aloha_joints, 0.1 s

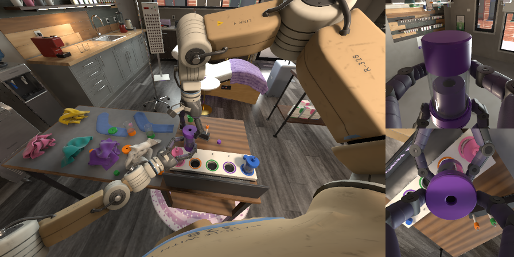R joints 118 13 -113 90 -72 28 148, 403 -135 1150, -1 2 -100, 95 30 -1, 51, tips 0 -33 146, 0 35 146. L joints 44 12 -87 82 11 5 -43, 404 -131 1082, 35 -94 0, 94 35 0, 42, tips 0 28 145, 0 -31 145. Torso joints 641. Base. Head -22 46. Camera 80 -11 1514, 65 -27 -71, -38 -93 1
[0.769, 0.216, -1.515, 1.434, 0.192, 0.088, -0.757, 0.33, 0.000, 0.028, 0.145, 0.000, -0.031, 0.145, 2.058, 0.232, -1.969, 1.571, -1.265, 0.493, 2.584, 0.40, 0.000, -0.033, 0.146, 0.000, 0.035, 0.146, 0.641, 0.000, 0.000, 0.000, -0.385, 0.801]

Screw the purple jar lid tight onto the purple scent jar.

[0.768, 0.215, -1.516, 1.432, 0.194, 0.090, -0.758, 0.21, 0.000, -0.001, 0.134, 0.000, 0.011, 0.126, 2.065, 0.233, -1.980, 1.576, -1.251, 0.499, 2.698, 0.30, 0.000, -0.029, 0.145, 0.000, 0.029, 0.145, 0.641, 0.000, 0.000, 0.000, -0.384, 0.801]
